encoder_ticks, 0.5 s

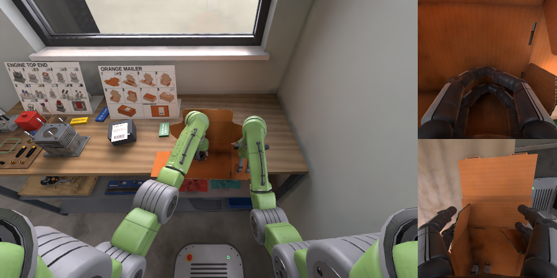R joints -6 5 22 96 66 -156 -106, 509 -160 895, 13 0 -99, -99 3 -13, 110, tips 18 -63 147, 18 63 147, -18 63 147, -18 -65 146. L joints -18 2 65 32 41 -121 -32, 540 47 866, 1 1 -100, 3 100 1, 0, tips 19 3 145, 18 -5 145, -18 -2 145, -18 7 146. Torso joints 723. Base. Head 0 52. Camera 105 -1 1563, 62 0 -79, 0 -100 0
1984,2105,2299,3140,2801,271,843,110,18,-63,147,18,63,147,-18,63,147,-18,-65,146,1838,2069,2787,2409,2514,670,1687,0,19,3,145,18,-5,145,-18,-2,145,-18,7,146,723,0,0,2048,2047,2639

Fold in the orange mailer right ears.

1918,2094,2390,3033,2893,227,971,86,18,-51,147,18,50,147,-18,50,147,-18,-63,147,1838,2067,2772,2415,2503,690,1678,0,18,-28,121,18,39,108,-18,41,108,-18,-36,110,722,0,0,2048,2046,2639
